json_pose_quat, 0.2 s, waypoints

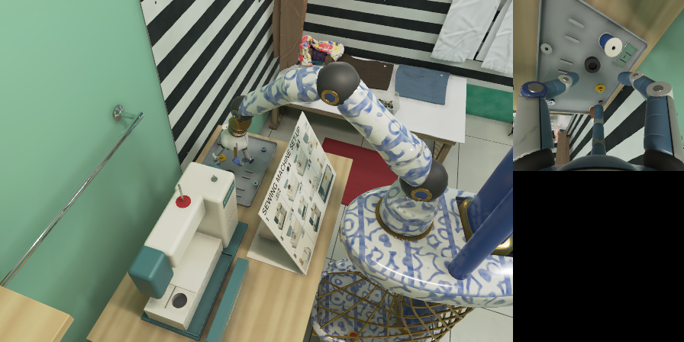R 602 -199 128, 24 -10 -97, 92 -30 26, 66, tips 0 -41 147, 35 20 147, -35 20 146. Base. Camera 391 650 1102, 9 -63 -77, -99 -13 -1
{"arm": {"position": [0.602, -0.199, 0.128], "rotation": [0.109, 0.802, 0.583, 0.068], "gripper": 0.066, "thumb": [0.000, -0.041, 0.147], "index": [0.035, 0.020, 0.147], "middle": [-0.035, 0.020, 0.146]}, "base": [0.000, 0.000, 0.000]}

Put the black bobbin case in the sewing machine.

{"arm": {"position": [0.608, -0.200, 0.103], "rotation": [0.114, 0.868, 0.480, 0.058], "thumb": [0.000, -0.041, 0.146], "index": [0.035, 0.021, 0.147]}}
